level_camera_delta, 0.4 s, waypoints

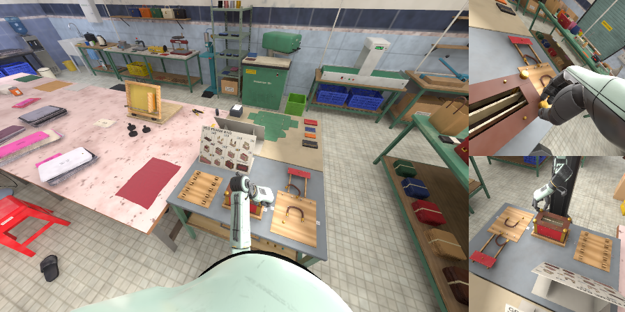R 143 782 410, 0 100 -1, 99 0 16, 19, tips 19 36 149, 31 74 150, 8 74 149, -14 51 67. Base. Head 23 46. Camera 940, 0 72 70, 100 0 0

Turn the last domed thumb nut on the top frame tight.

R501500499500429500512t500495500i500506500m500507500r500497507 B500500500
